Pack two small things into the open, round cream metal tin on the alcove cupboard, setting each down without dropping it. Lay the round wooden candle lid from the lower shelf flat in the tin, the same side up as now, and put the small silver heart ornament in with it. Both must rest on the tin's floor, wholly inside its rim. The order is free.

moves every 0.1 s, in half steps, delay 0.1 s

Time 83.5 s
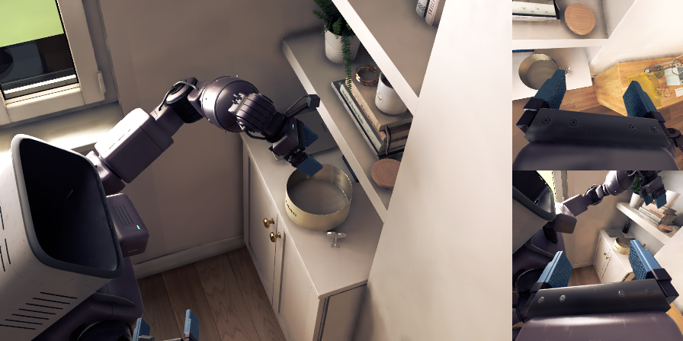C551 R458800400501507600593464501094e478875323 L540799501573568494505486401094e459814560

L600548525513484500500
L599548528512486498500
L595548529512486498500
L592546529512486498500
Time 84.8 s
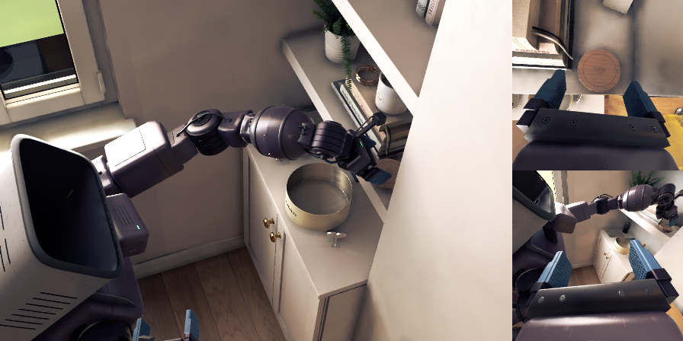C551 R459800400501507600593464501094e478875323 L575816511572568517523500403094e471819540

L514514502
L528528503
L537536501
L534530501502500499500
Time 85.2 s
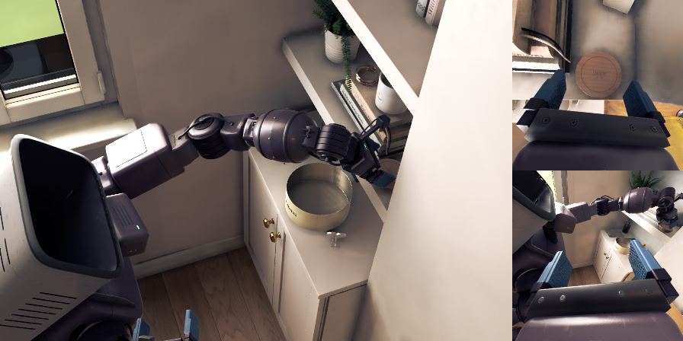C551 R459800400501507600593464501094e478875323 L580821511572568517523500403094e473822536

L527522502
L524520504
L523520507
L521516507
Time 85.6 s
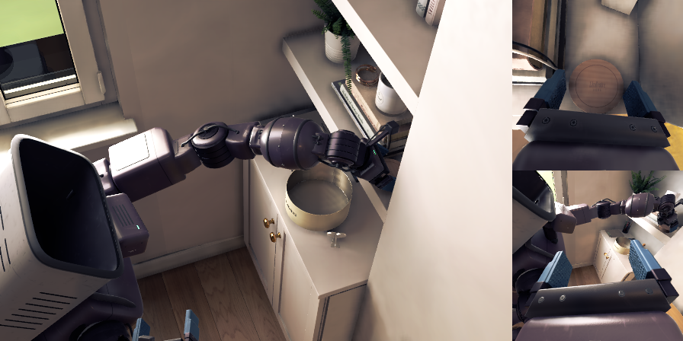C551 R458800400501507600593464501094e478875323 L585825512572567517523500403094e475823532

L511508504
hold
hold
L500502500500500500484
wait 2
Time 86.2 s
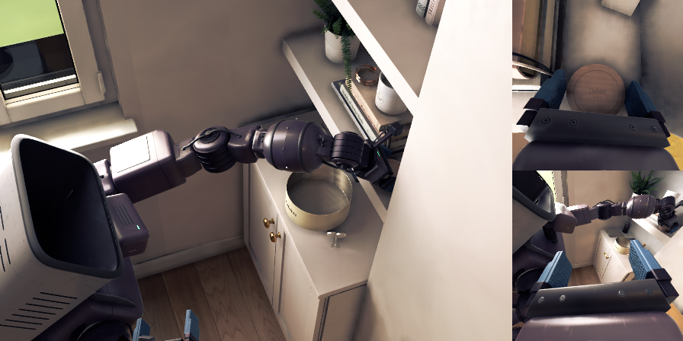C551 R459800400501507600593464501094e478875323 L587827513572567518524500403094e476824529

hold
hold
hold
L500498500
L493480498
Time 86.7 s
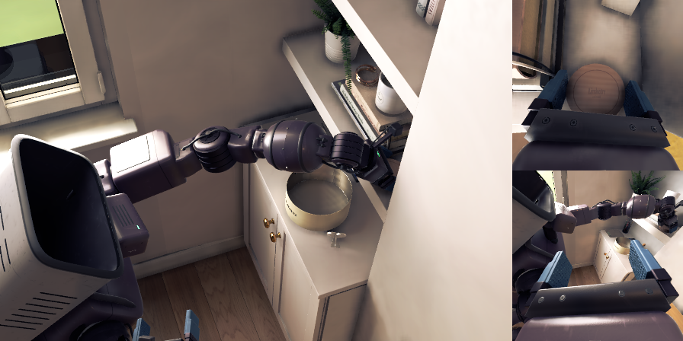C551 R459800400501507600593464501094e478875323 L587827513572567518523500403088e476824529

L480462498
L456458499500502500500
L436472503
L421490510498504501500
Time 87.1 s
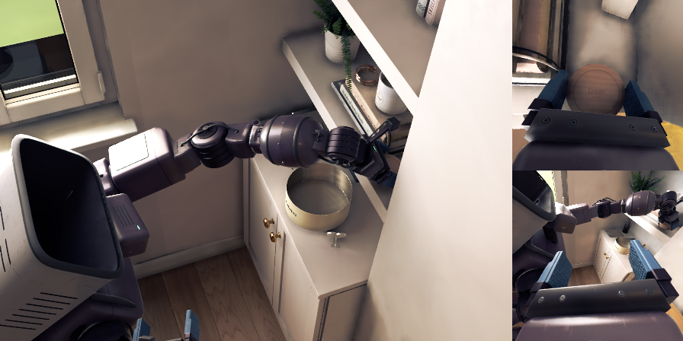C551 R458800400501507600593464501094e478875323 L580820512572567517523501403088e472821538

L409502511498504501500
L408520520500504500500e453510604
L420546531500504500500
L440572540500506503500
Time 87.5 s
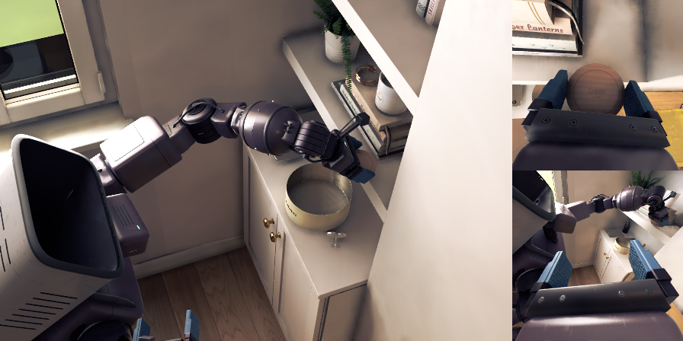C551 R458800400501507600593464501094e478875323 L562822516573566515520500402088e463824560

L461588547
L472592548498504501500
L477594549500504500500
L480594549500504500500
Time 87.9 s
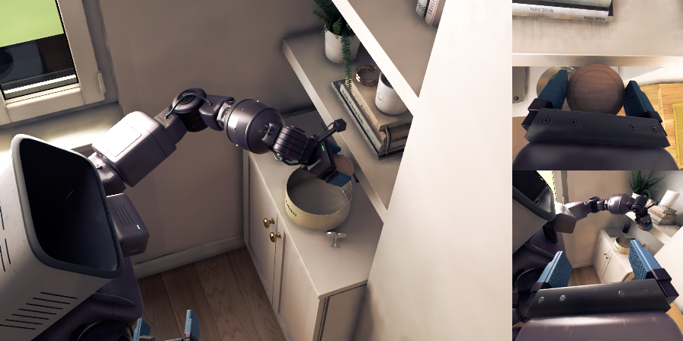C551 R459800400501507600593464501094e478875323 L554840525573567513517500402088e455834574

L480596549500504500500e460542550
L480594549500504500500
L480592549500504500500
L486594550501504502500
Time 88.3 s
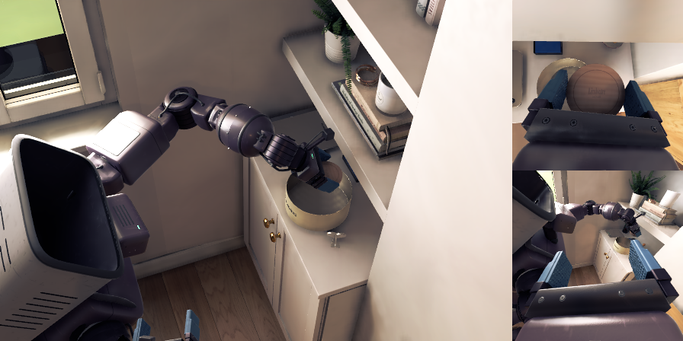C551 R458800400501507600593464501094e478875323 L549859536574567511515500401088e447844584

L490594552501504502500
L498590552500506500500e469534525
L508582555500506500500
L515566547500504500500
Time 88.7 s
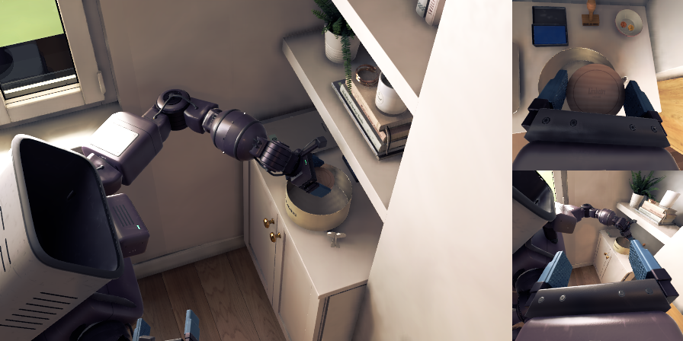C551 R459800400501507600593464501094e478875323 L548877545574567509512500401088e442850589

L517548535500502500500
L513526520500502500500
L506510508
hold
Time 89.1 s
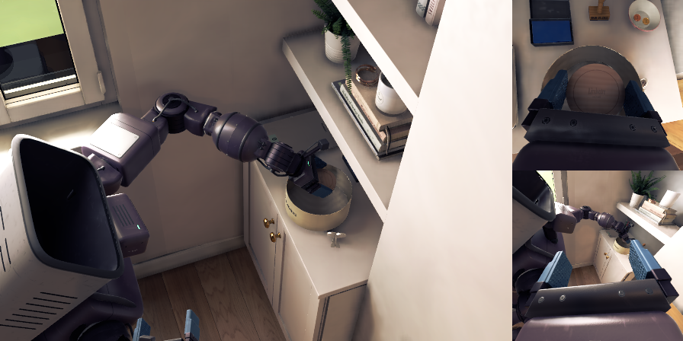C551 R459800400501507600593464501094e478875323 L551888553574567507509500400088e440855590

hold
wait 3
L502498499
hold
hold
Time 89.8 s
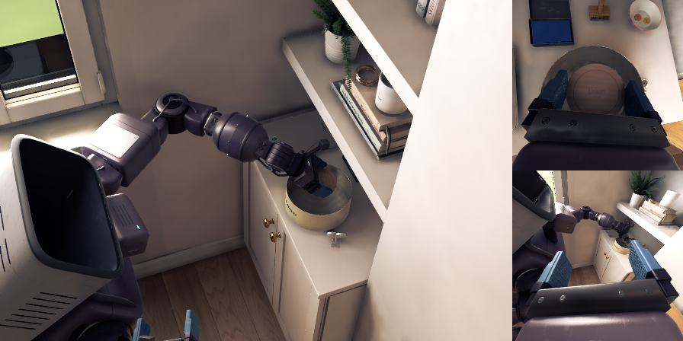C551 R459800400501507600593464501094e478875323 L551888553574567507509500400088e440855589

L503502500
L517514499
L532530498
L540548499
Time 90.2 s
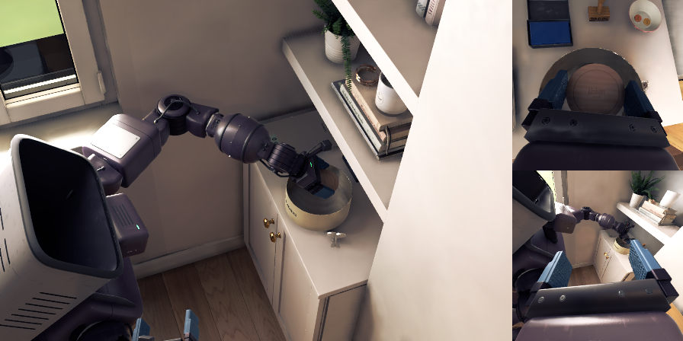C551 R458800400501507600593464501094e478875323 L555890552574567507509500400088e443857587

L538556500
L526564500e521528481
L512566498e510526487
L502556499
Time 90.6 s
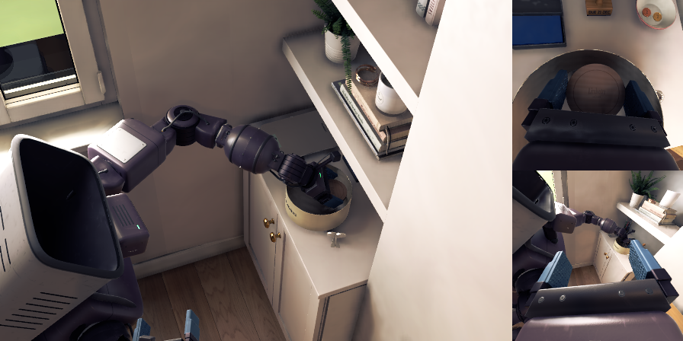C551 R459800400501507600593464501094e478875323 L561902553574567507509500400088e447861584

L500542500
L500530500
L499522498
L500510500
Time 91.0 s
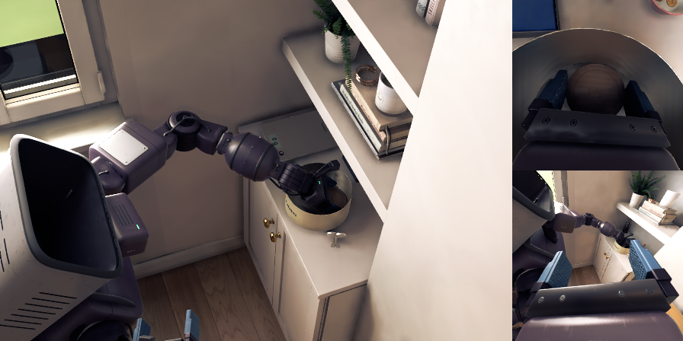C551 R459800400501507600593464501094e477875323 L561910552574567507509500400088e448866583

hold
hold
L500506500500500500510
hold
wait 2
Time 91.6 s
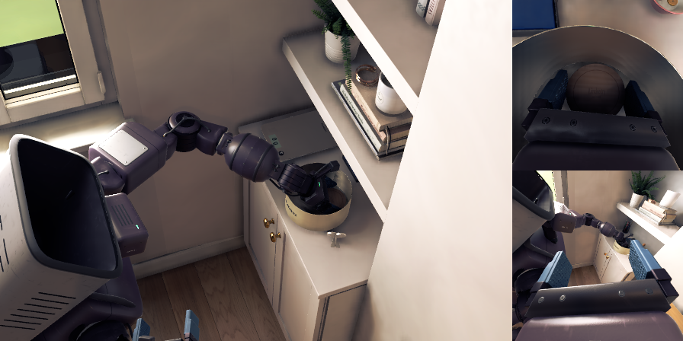C551 R458800400501507600593464501094e477875323 L561910552574567507509500400088e448867582

hold
hold
L500494500
L500478500
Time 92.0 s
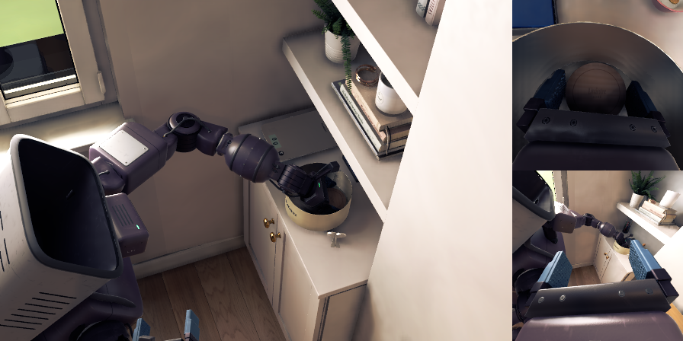C551 R458800400501507600593464501094e478875323 L561911552574567507509500400094e448867582

L500456500
L496432498500502503500
L489424493501502504460e499454508
L475426479503502513460
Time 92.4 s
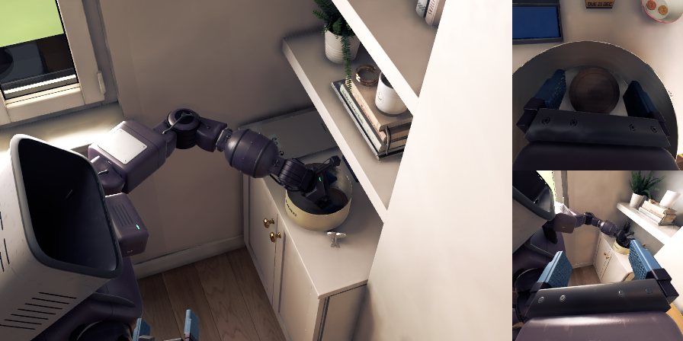C551 R458800400501507600593464501094e478875323 L560901552573568506508500400094e447860584

L465436459506504523460
L480454439510506528500
L504478425511504533460
L527500415513504536466
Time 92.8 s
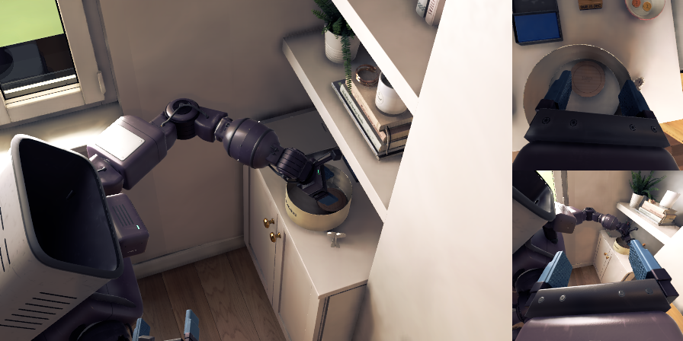C551 R458799400501507600593464501094e478875323 L555889545564577508505505400070e450853582

L537506414515502534500
L535510419516502533500
L528518426518502532500
L519528437518502529500
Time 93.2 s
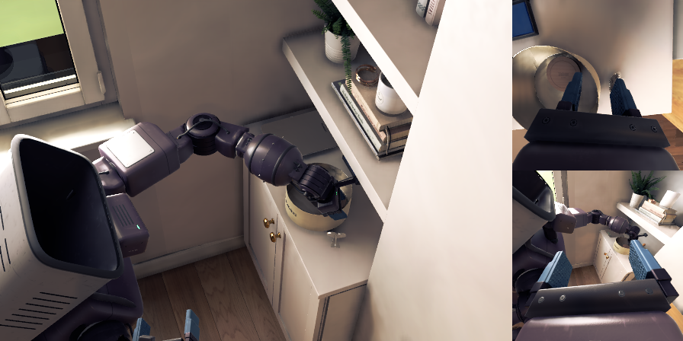C551 R458800400501507600593464501094e478875323 L562891525540590516499518402036e470850557

L510530448518502526500
L504526466515502519500
L501520482510502513500
L499514493506500508500
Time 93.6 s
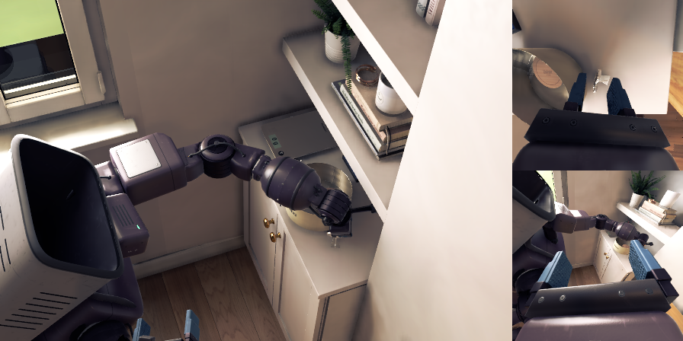C551 R459800400501507600593464501094e478875323 L564896516526593526494528404036e475851545

L500506497502500503500
hold
hold
hold
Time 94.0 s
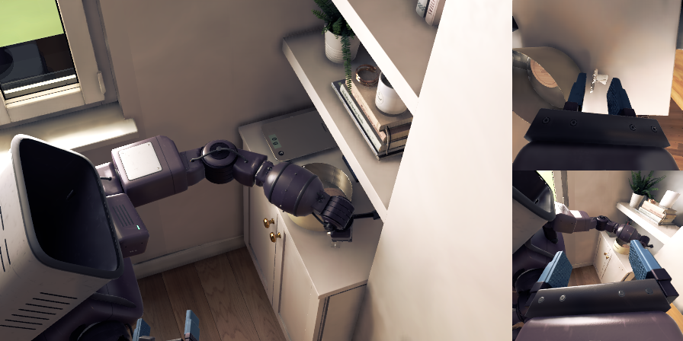C551 R458800400501507600593464501094e478875323 L564898515523593528493531405036e477851542

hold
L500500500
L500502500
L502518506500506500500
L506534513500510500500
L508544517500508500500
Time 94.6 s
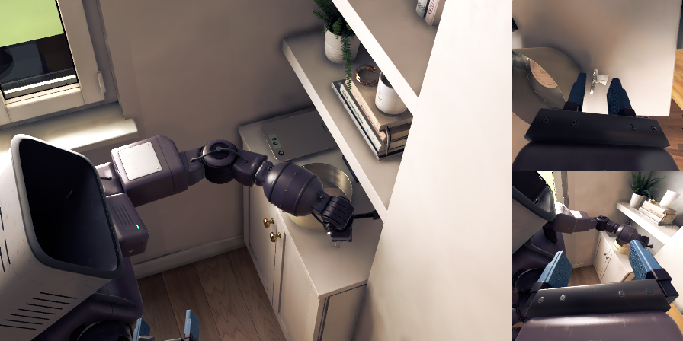C551 R458800400501507600593464501094e478875323 L564899515524593528491530405036e476852542

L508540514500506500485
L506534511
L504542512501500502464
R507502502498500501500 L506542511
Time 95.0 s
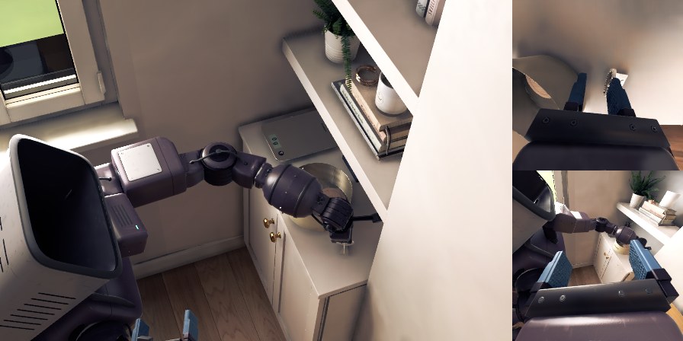C551 R458799399501507600593464501094e478875323 L566904518526593526487530406028e476855543

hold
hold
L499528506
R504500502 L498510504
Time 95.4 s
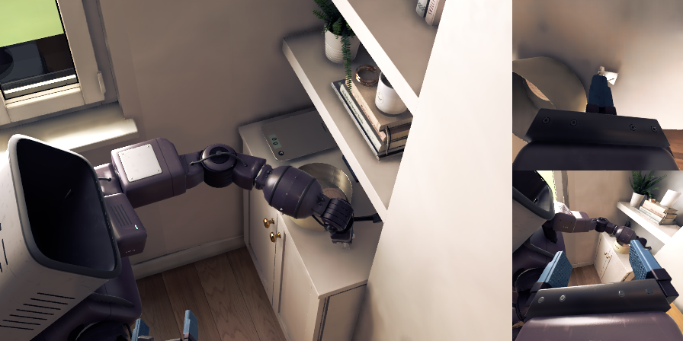C551 R458800400501508600593464502094e478875323 L566906518526593527487531406000e476856542

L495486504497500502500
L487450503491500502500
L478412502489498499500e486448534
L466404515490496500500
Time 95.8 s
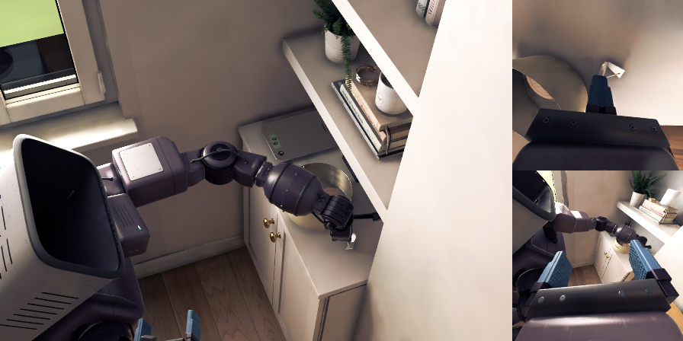C551 R459800400501508600594465502094e478875323 L565902519525594524487528405000e476854545

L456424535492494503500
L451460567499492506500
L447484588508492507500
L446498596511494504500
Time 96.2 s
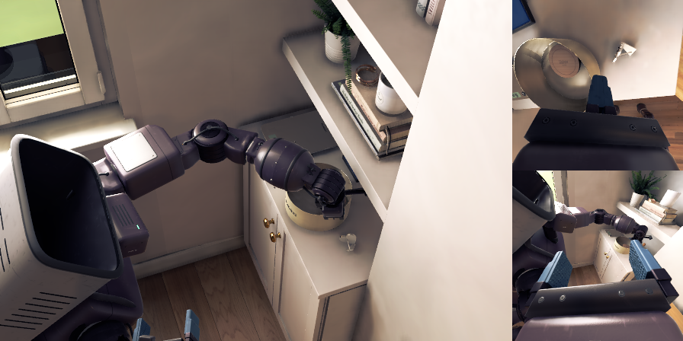C551 R459800400501507600593464502094e478875323 L556885529522595522491525404000e467844561

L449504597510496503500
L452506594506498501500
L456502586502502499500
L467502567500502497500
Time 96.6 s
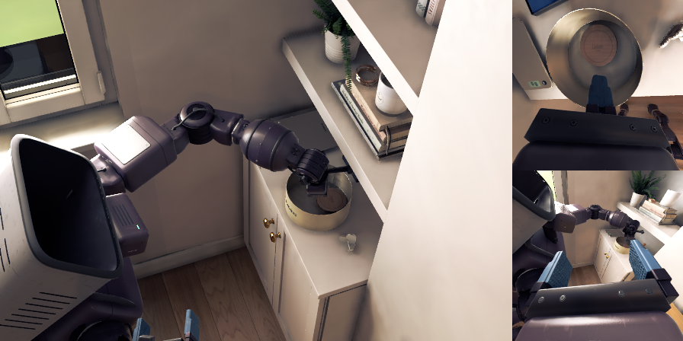C551 R459800400501507600593464502094e478875323 L546885546521594528493530405000e459844572

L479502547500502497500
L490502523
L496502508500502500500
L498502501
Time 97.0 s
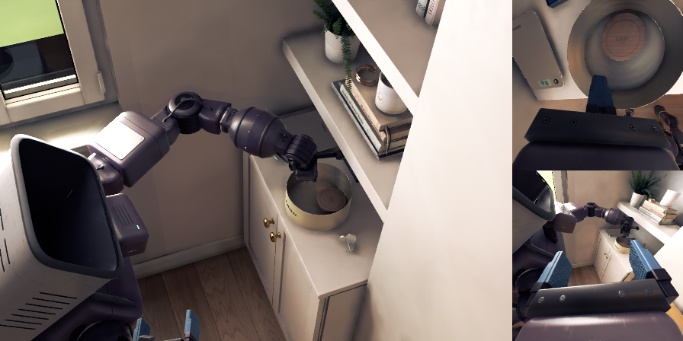C551 R459800400501507600593464502094e478875323 L541885557523593528492531405000e451844580

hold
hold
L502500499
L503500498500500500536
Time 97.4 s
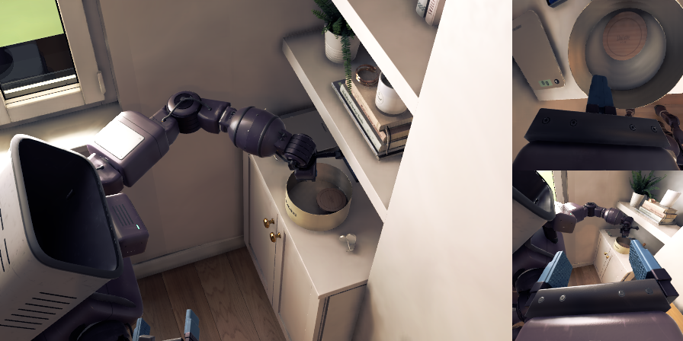C551 R459800400501507600593464502094e478875323 L541885557523593528492531405000e451844580

L512502483498502497500
L525506464495506491500
L541510442492512486500
L551510426489514483500e530510471
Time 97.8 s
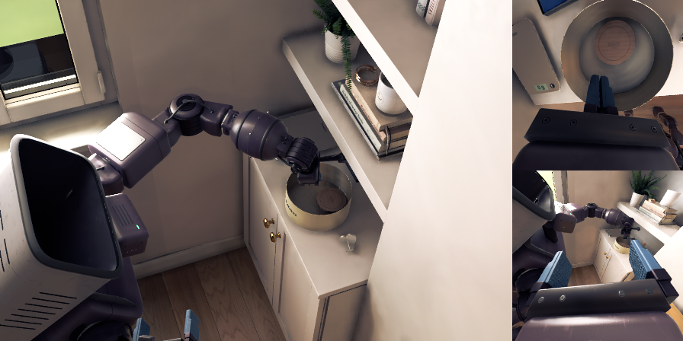C551 R459800400501507600593464501094e478875323 L545886552528593525490529405009e453845579

L555510415488516482500e534510465
L556508410488516479500
L554512411487516477500
L555518412486516476500
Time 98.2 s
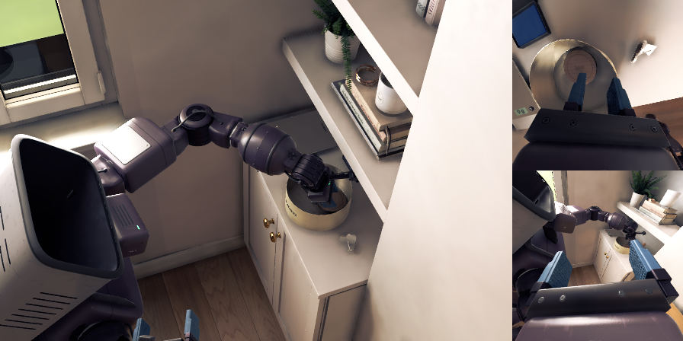C551 R458800400501507600593464502094e478875323 L556888534543589513483522404036e460847572

L553524419485516478500
L548530429488514482500
L536528446490510485500
L524522463494508489500
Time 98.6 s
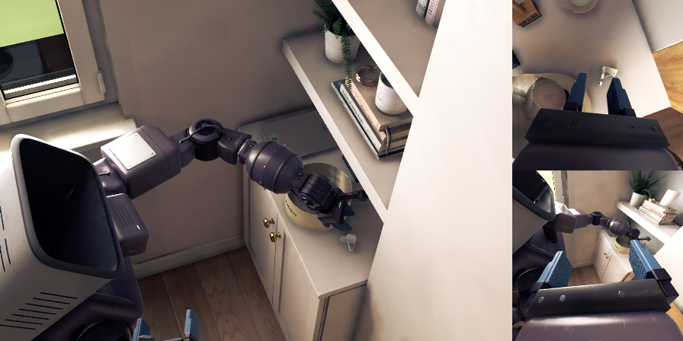C551 R459800400501508600593464502094e478875323 L567894517557582498475515404036e467855562

L512512483
L505504493
L502500499499500498500
hold
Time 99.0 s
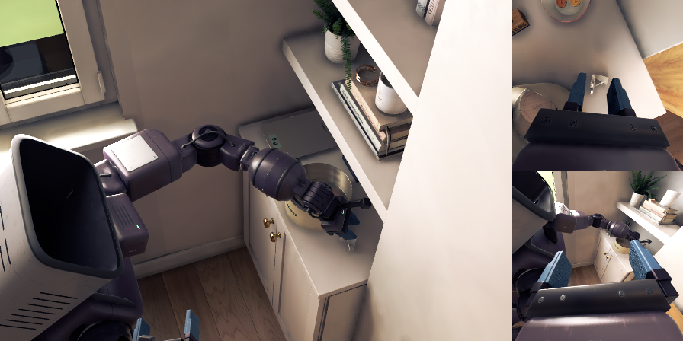C551 R459800400501507600593464502094e478875323 L569895514559581496474515405036e468857561

hold
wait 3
L500502503
hold
hold
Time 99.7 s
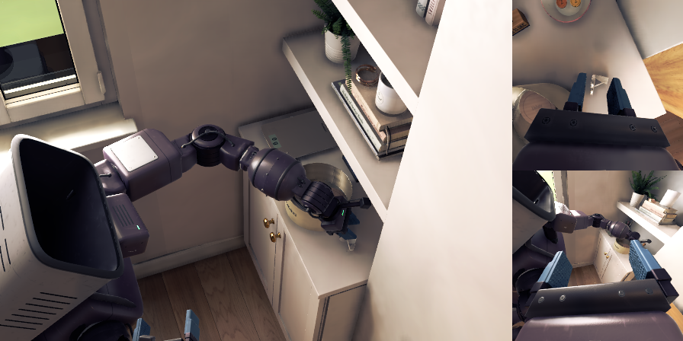C551 R459800400501507600593464502094e478875323 L569895514559581496474514405036e467857561

hold
L505518503500502500500
L510538510500504500500
L514548512
L516542508500502500500
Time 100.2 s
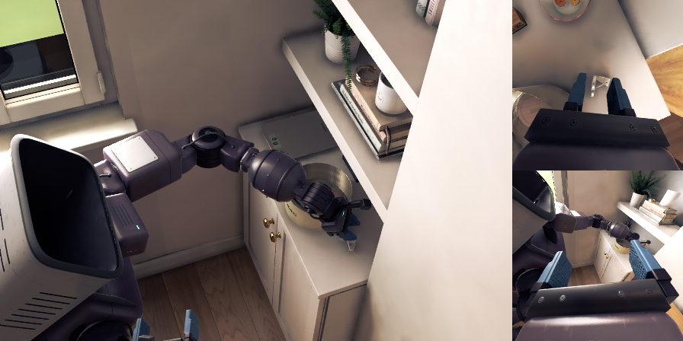C551 R458800400501507600593464502094e478875323 L570899515559581495473514405036e467859561

L514534502500502500500
L511530501
L507518499
hold
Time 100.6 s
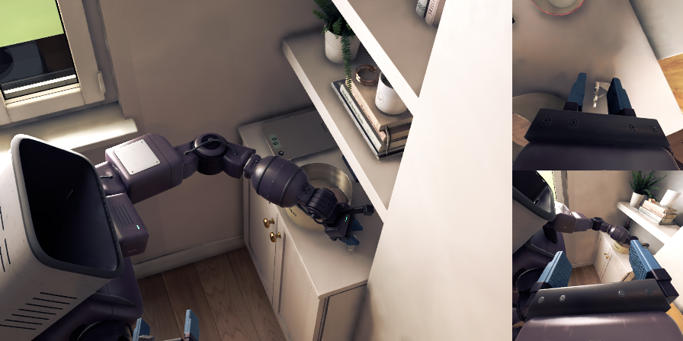C551 R459800400501508600593464502094e478875323 L573908517559581494471514405036e469864558

hold
L498500501500500500464
hold
hold
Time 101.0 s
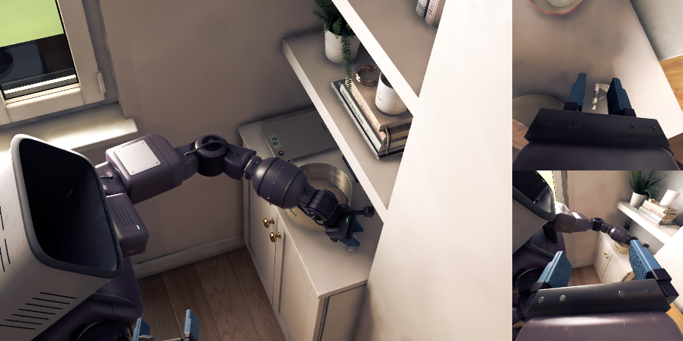C551 R459800400501507600593464502094e478875323 L573908516559581494471514405036e469864558

hold
hold
hold
hold
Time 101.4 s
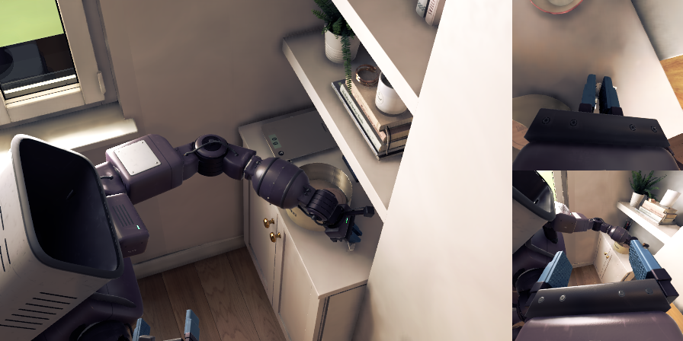C551 R458800400501507600593464502094e478875323 L573907516559580494471514405004e469864558

L501506502
hold
hold
L499484498503500500500
L495462494505502503500
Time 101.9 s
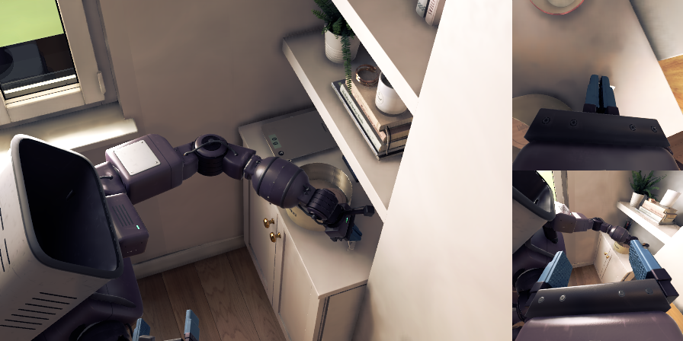C551 R459800400501508600593464502094e478875323 L573907516559581494471514405003e469863558

L483436478510502510500e508450491
L465428469515504519500
L452434485520506525500
L444450514521506529500
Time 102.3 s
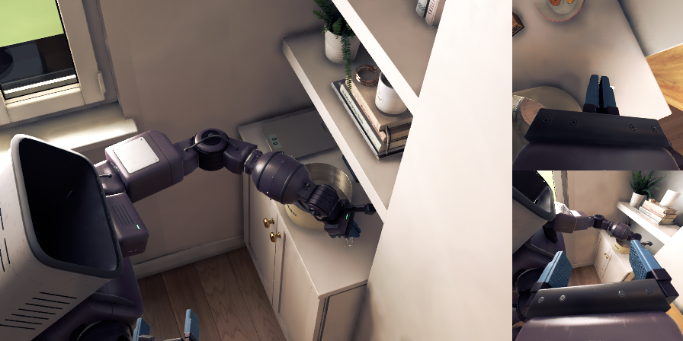C551 R458800400501507600593464502094e478875323 L568894512551586500467519407003e470852557

L438460544519506531500
L434464565521506532500
L434472581521504532500
L438480585521504532500
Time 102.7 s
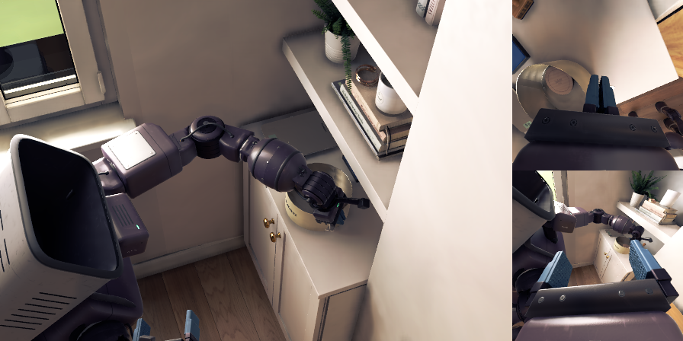C551 R458800400501507600593464502094e478875323 L557886520535593510459525412003e467846561

L443490592521504532500
L450496594522504531500
L458508598522502528500
L467518593521502527500
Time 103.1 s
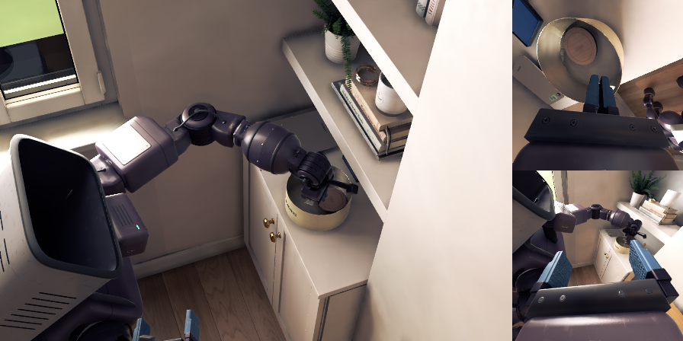C551 R458800400501507600593464502094e478875323 L545883538515596524451528418003e462841568

L477520574518500519500
L487514551513500513500
L494508528
L497504510502500503500
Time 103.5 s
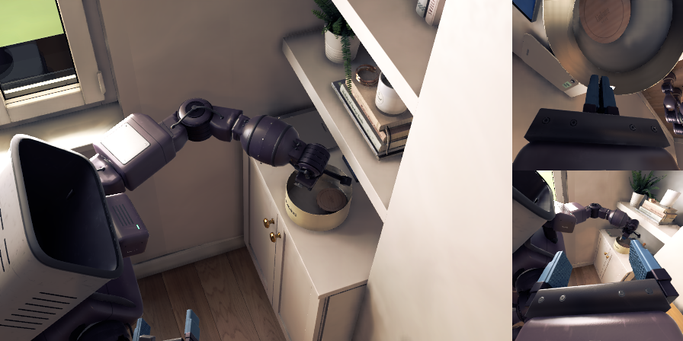C551 R459800400501507600593464502094e478875323 L540887555501593536445531422003e459842571

hold
L502500499
hold
hold
